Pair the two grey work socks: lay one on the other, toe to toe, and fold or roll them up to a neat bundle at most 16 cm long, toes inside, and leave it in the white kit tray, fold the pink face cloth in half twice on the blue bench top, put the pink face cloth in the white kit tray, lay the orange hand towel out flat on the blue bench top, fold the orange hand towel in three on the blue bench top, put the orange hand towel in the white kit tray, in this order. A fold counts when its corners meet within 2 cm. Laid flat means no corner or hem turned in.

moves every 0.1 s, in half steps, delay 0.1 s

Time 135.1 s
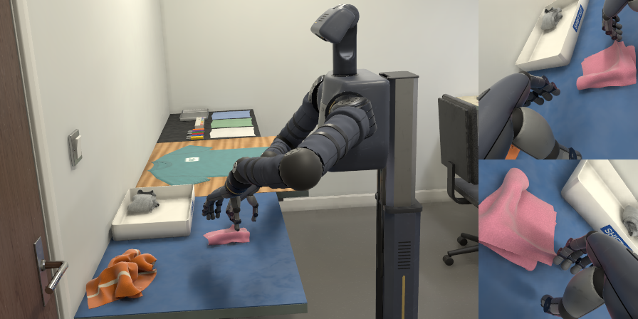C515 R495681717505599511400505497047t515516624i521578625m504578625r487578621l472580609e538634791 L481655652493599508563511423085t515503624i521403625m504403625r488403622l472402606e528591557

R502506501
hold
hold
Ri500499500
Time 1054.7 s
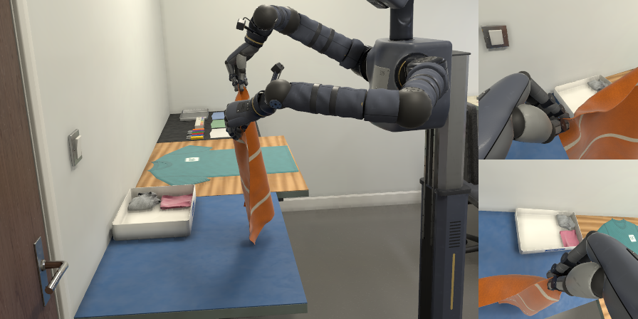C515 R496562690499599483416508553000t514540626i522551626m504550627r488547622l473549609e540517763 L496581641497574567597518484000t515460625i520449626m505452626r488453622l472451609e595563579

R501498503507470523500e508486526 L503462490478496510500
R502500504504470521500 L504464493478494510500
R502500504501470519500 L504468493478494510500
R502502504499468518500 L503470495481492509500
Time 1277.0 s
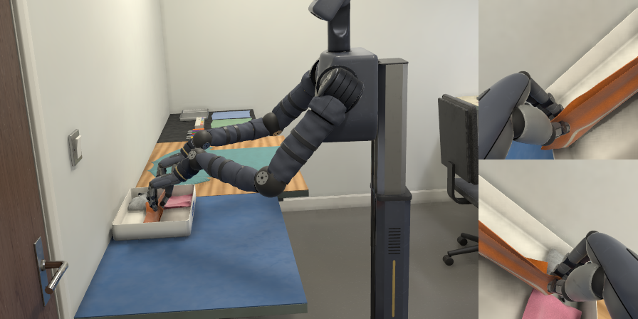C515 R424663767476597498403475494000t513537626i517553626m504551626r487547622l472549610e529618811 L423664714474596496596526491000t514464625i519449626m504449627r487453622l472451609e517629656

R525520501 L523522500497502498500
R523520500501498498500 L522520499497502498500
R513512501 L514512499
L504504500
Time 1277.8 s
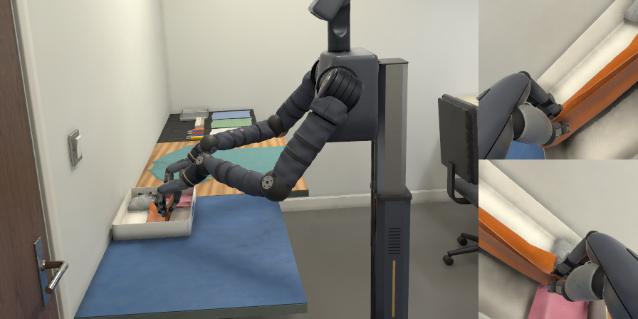C515 R429667767477597498403477492000t513537626i517553626m504551626r487547622l472549610e532620813 L428668714475597494596524489000t514464625i519449626m504449627r487453622l472451609e520631655

R513510501 L512512500
R515514502499500497500 L514516499
R513514501499502497500 L514516499498500499500
R513514501500502496500 L512516500
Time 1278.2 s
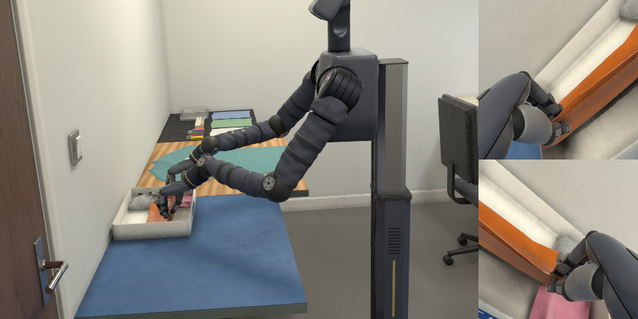C515 R432669767479598498403478492000t513537626i517553626m504551626r487547622l472549610e534621813 L431671714475597493596524488000t514464625i519449626m504449627r487453622l472451609e522632655

R513514501 L512516500498502499500
R513514501501500498500 L512516500
R513514501501500498500 L512516500498500499500e504502493
hold
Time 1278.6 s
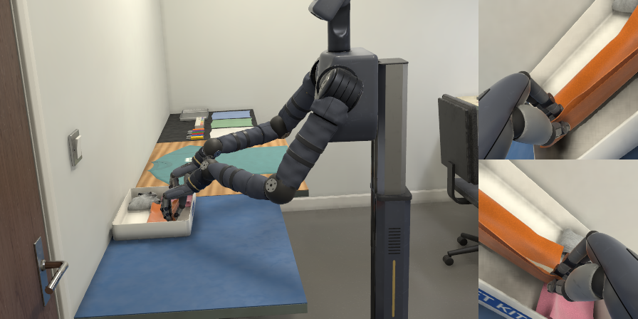C515 R435673767481598499402481493000t513537626i517553626m504551626r487547622l472549610e536622814 L433675714476597493596523487000t514464625i519449626m504449627r487453622l472451609e523633654

L503502499
L501500498
hold
Rt504527490 Lr500499500
R502500501t503518493i503490497m500499498r500505501l499505500 Lt502483493i501506497m500503497r500495501l499495501
Rt503502497i503502499m500509499r500510500l499512501 Lt501498498i502492501m500491500r500490500l499488501
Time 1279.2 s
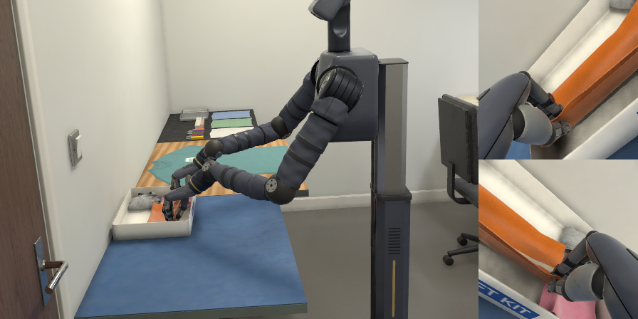C515 R435673767481598499402481493000t513537626i517553626m504551626r487547622l472549610e536622814 L434675714476597492597523487000t514464625i519449626m504449627r487453622l472451609e523633654

Rt502490498i502511499m500510498r499522502l500518500 Lt501509499i501486500m500485499r500482500l500482500
Rt501488499i502515500m501513500r500515500 Lt501512500i501484500m500485499r500486500
Rt500487500i502515499m500511501r500510499l501507499 Li500489499r501492499l501494499
Rt500494500i501507500m500507501r501503498l501505499 Li500496499m500496499r500495500l501495499
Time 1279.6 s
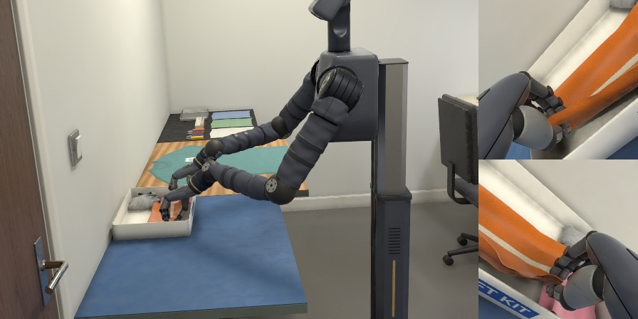C515 R435673768481598499402481493020t515529624i520565626m504563625r487566623l472566610e536622814 L434675714476597492597522487022t515471624i521434626m504434626r487436622l472434610e523633654

Rt500499500i500501499 Lt500501500
Ri500499500
Ll500499500
hold
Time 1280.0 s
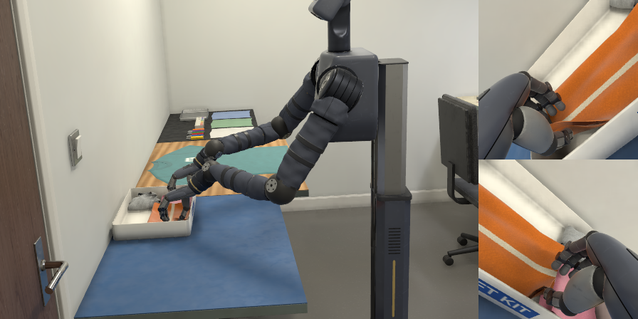C515 R435673768481598499402481493027t515526624i521568625m504568625r488568621l473570609e536622814 L434675714476597492597523487026t515474624i521433625m504432625r487433622l473430609e523633654

hold
R503492499 L502492501
R505484499e498488511 L506484501503500499500
R505482499e497488512 L507480500
R504482500498498499500e499492509 L507482500503500499500
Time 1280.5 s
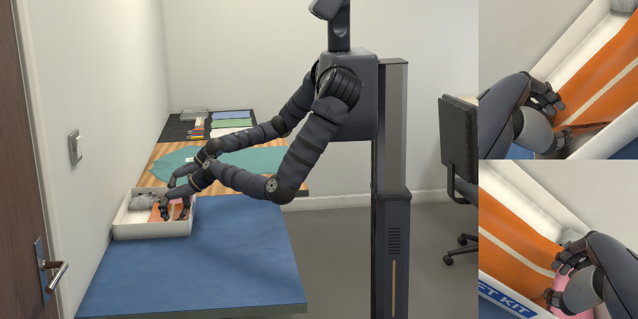C515 R436671767481598499402481493027t515526624i521568625m504568625r488568621l473570609e536620815 L435673714476597493597523487026t515474624i521433625m504432625r487433622l473430609e523633653

R504480500499498497500 L506480501504500498500
R504476500500500496500 L504474500505500496500
R502472501500500496500 L502470501504498493500
R501470503501500494500 L502466501503498490500
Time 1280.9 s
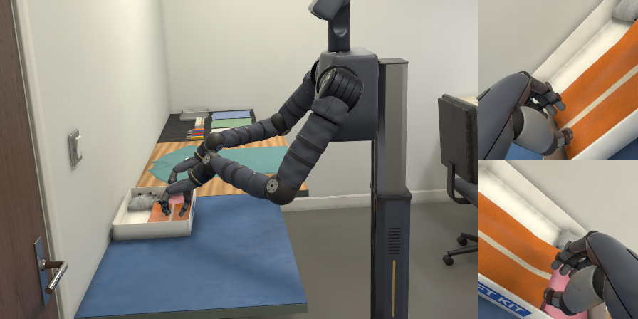C515 R437666767483599498402483492027t515526624i521568625m504568625r488568621l473570609e535619817 L436667714480598496597520488026t515474624i521433625m504432625r487433622l473430609e523633652

R501470503500500493500 L503466502503498490500
R500472500500500493500 L502470501503498490500
R500482500 L502480501
hold
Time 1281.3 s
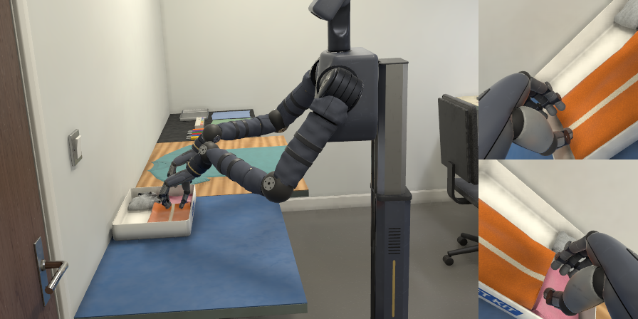C515 R437660768488599499401488492027t515526624i521568625m504568625r488568621l473570609e533616818 L437661715486599498598514490026t515474624i521433625m504432625r487433622l473430609e520631653

hold
L500500500
R499500502 L499500497
R496498514496494500500 L491498483501502498500
R490498529491488499500 L481498466502504497500
R486498543488484500500 L474496450501504494500
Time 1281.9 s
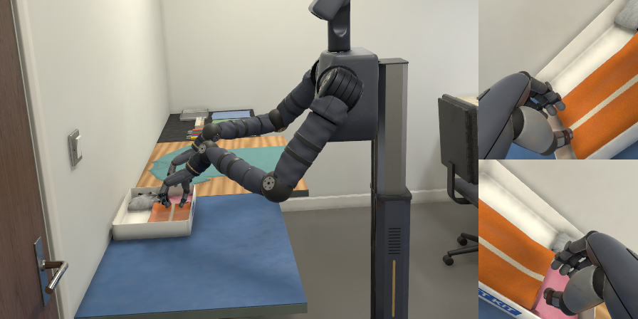C515 R437660770488599496401488489027t515526624i521568625m504568625r488568621l473570609e534614820 L435661712487599499598513489026t515474624i521433625m504432625r487433622l473430609e520630650

R485498549486480501500 L472496442502506492500
R484498555484478500500 L469498438502506492500
R484498555484478500500 L470500436501506494500
R483500557482478499500 L472504437501508494500
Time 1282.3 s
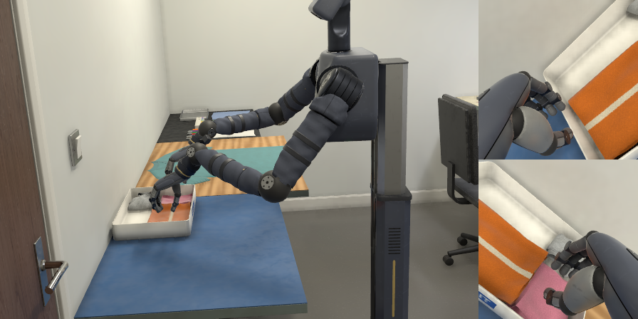C515 R433660780490598484404486476027t515526624i521568625m504568625r488568621l473570609e534608827 L429661700492600501599508485026t515474624i521433625m504432625r487433622l473430609e517627642

R484502558480478498500 L473508440500508493500
R484504558480476498500 L473512440500506493500e487478467
R486504552480476498500 L474514441499506495500
R489502542485480498500 L480510451499506495500
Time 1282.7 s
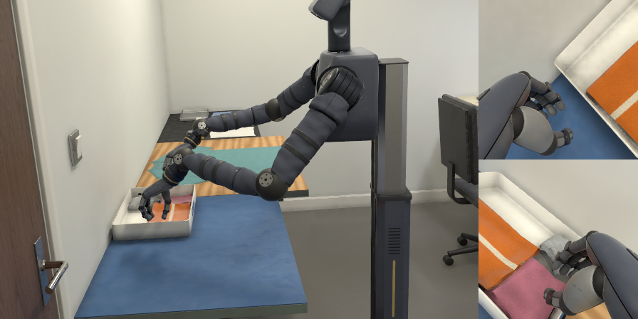C515 R430660793496595469409483462027t515526624i521568625m504568625r488568621l473570609e530607824 L423663686497600501598503479026t515474624i521433625m504432625r487433622l473430609e515623635

R492502530489484498500 L485508466
R498502515494492499500 L492504482
R500500504 L500502493500502500500
hold
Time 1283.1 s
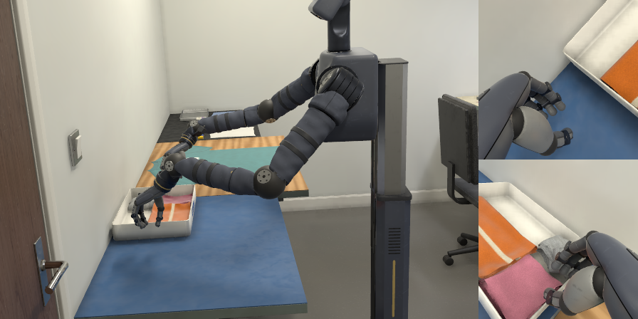C515 R429661798500592461413481455027t515526624i521568625m504568625r488568621l473570609e525606820 L421664680500600500597500477026t515474624i521433625m504432625r487433622l473430609e514621634

hold
hold
L499500502
R500502500
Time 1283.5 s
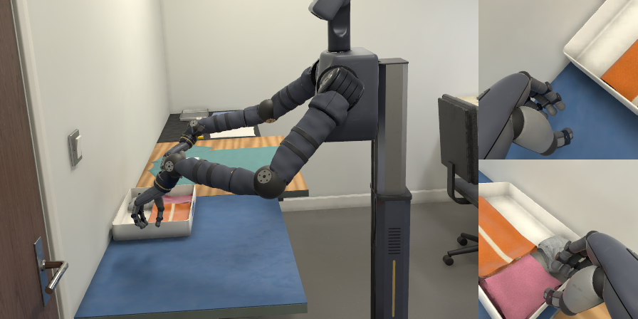C515 R428661798500592462413481455027t515526624i521568625m504568625r488568621l473570609e525606820 L421664680500600500597500476026t515474624i521433625m504432625r487433622l473430609e514621634

hold
hold
hold
R515486497503504502500t500491500i500508500m500509500r500509500l500509500 L519484495500498500500t500509500i500491500m500492500r500491500l500491500
R534470494508508502500t500483500i500517500m500516500r500513501l500517500e559494558 L541468489501496503500t500517500i500483500m500484500r501485500l500483500
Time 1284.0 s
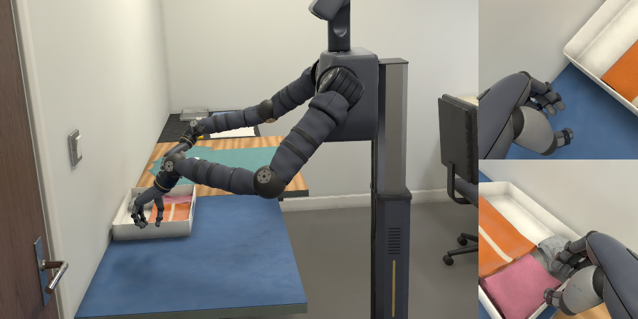C515 R429660798500592462412481456027t515526624i521568625m504568625r488568621l473570609e527606822 L421664680500600500597500477026t515474624i521433625m504432625r487433622l473430609e515622632

R551458493510512503500t500480500i500520500m500520500r500520501l500519500e574480571 L559456486501496505500t500521500i500479500m500480500r500479500l500481500
R562452490511516504500 L568450482501496505500i500486500r500486500l500487499
R566452486511516504500r500509499 L571450481501494505500m500493500r500492500
R566454483512514503500t500497500l500501500 L573452482500494504500
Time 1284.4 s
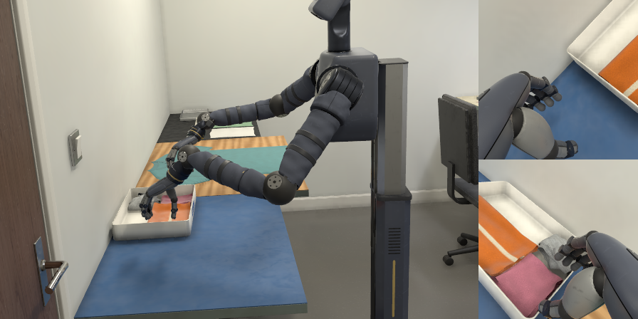C515 R440651797493595471409482463067t515506624i521588625m504588625r488588622l472591609e543600837 L434654677495600501598505480067t515494625i521412625m504412625r487412622l473410609e524624622

R566460483513516501500l500501500 L575458483500496504500
R570466483513516501500 L577462483500496504500l499496499
R574468481513516501500 L580466482501494503500
R576468482513516501500 L582468483501494503500
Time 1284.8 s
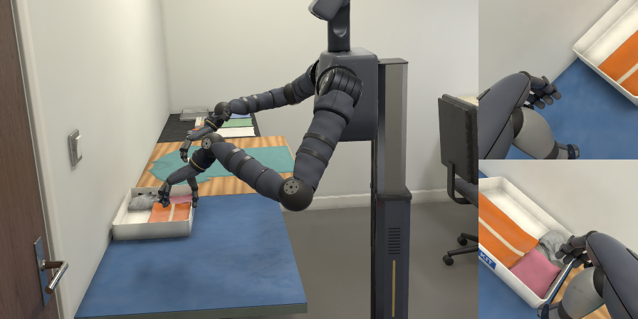C515 R455643794489598482405484473070t515504624i521589625m504589625r488589621l472591608e556591846 L451645673491600501598509484070t515496624i521411625m504411625r488411622l473411609e535625613

R575470483513518501500 L582470483501496503500
R572474484513518501500 L580470482501496503500
R562476485512514500500 L569474485501496503500e539486465
R549480487510512499500 L554480487501496503500
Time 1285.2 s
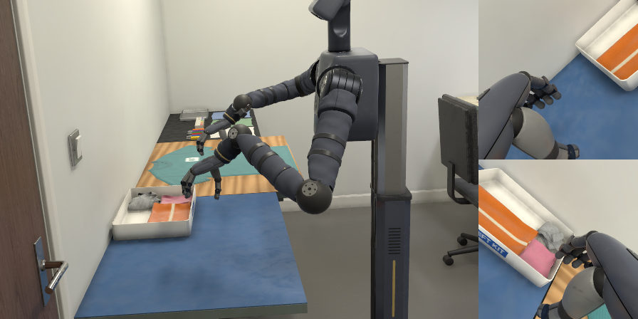C515 R471637791486599494403485484070t515504624i521589625m504589625r488590621l472591608e564585849 L468638670487599502598513487070t515496624i521411625m504411625r488411622l472408608e545623605

R526490495 L529490494
R507498500 L508498498
hold
hold
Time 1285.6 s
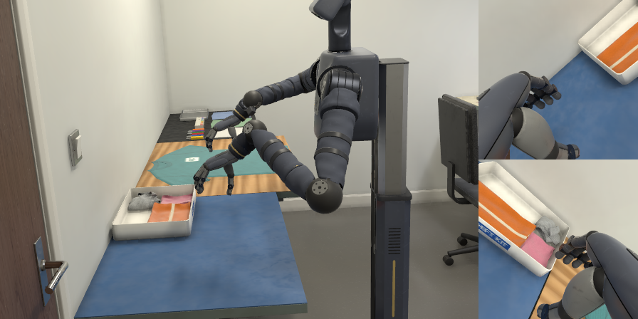C515 R476635790486599498402486487070t515504624i521589625m504589625r488590621l472591608e565583850 L474636668486599502598514489070t515496624i521411625m504411625r488411622l472408608e547623603

L500500500
hold
R501500498
hold
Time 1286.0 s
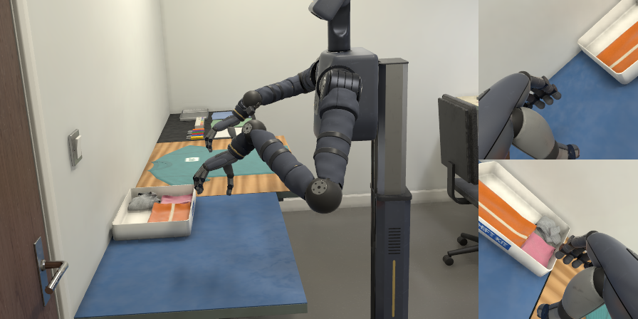C515 R476635790486599498402486487070t515504624i521589625m504589625r488590621l472591608e565583850 L474636668486599502598514489070t515496624i521411625m504411625r488411622l472408608e547623603

hold
hold
hold
hold
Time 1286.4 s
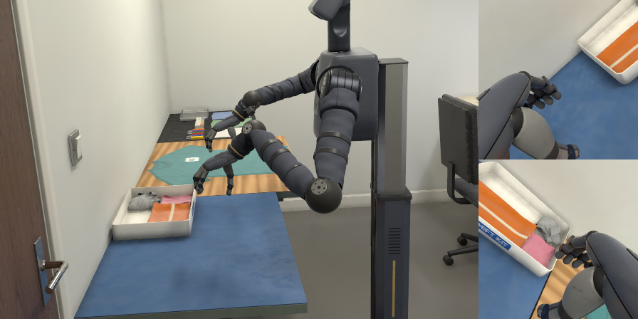C515 R476635789486599498402486487070t515504624i521589625m504589625r488590621l472591608e565584850 L474636668486599502598514489070t515496624i521411625m504411625r488411622l472408608e547623603

hold
hold
hold
hold
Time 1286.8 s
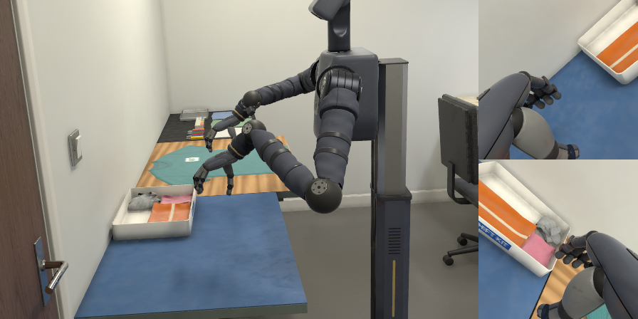C515 R476635789486599498402486487070t515504624i521589625m504589625r488590621l472591608e565584850 L474636668486599502598514489070t515496624i521411625m504411625r488411622l472408608e547623603

done
